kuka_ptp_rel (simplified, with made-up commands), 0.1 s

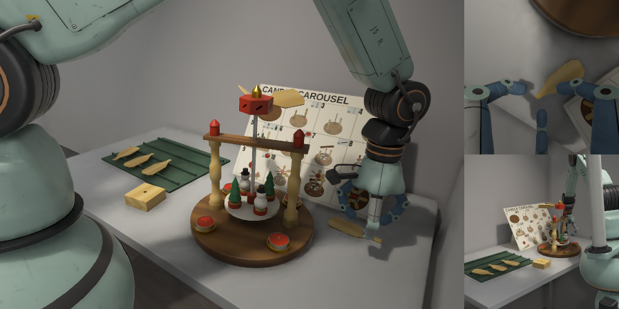R joints 40 47 91 8 37 -57, 398 -366 38, 0 -1 -100, 98 19 0, 51, tips 0 -33 134, 29 17 135, -29 17 134. Torso joints 279. Base. Camera -150 -400 399, 77 50 -40, 55 -84 1

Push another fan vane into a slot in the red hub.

PTP_REL {A1 -1.95, A2 -0.93, A3 0.59, A4 -0.72, A5 0.59, A6 -0.10}
GRIP(50.6)
